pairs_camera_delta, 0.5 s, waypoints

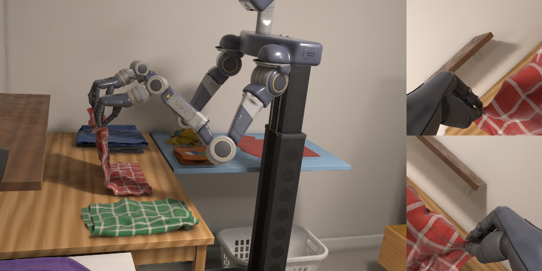R -423 -117 1795, -41 91 4, -75 -31 -59, 0, tips 16 38 125, 22 50 126, 4 50 125, -13 47 122, -28 49 110. L -350 -44 1560, -47 85 23, 88 44 17, 0, tips 13 -38 125, 21 -49 125, 2 -46 125, -12 -47 122, -27 -49 109. Base. Camera 1493, 9 -96 -27

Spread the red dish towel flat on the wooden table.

R: position x=-11 y=+11 z=+0 rotation rx=+0.0 ry=+0.2 rz=+0.0 thumb thumb_x=+4 thumb_y=+35 thumb_z=-18 index index_x=-3 index_y=-20 index_z=-9 middle middle_x=+1 middle_y=-9 middle_z=-5 ring ring_x=+0 ring_y=+1 ring_z=+0 little little_x=+0 little_y=+0 little_z=+0 | L: position x=-11 y=+10 z=+0 rotation rx=+0.0 ry=-0.2 rz=+0.0 grip=+1 thumb thumb_x=+6 thumb_y=-35 thumb_z=-17 index index_x=-2 index_y=+20 index_z=-10 middle middle_x=+2 middle_y=+8 middle_z=-4 ring ring_x=+0 ring_y=-1 ring_z=+0 little little_x=+0 little_y=-1 little_z=+0 | base forward=+0 left=+0 turn_left=+0.0
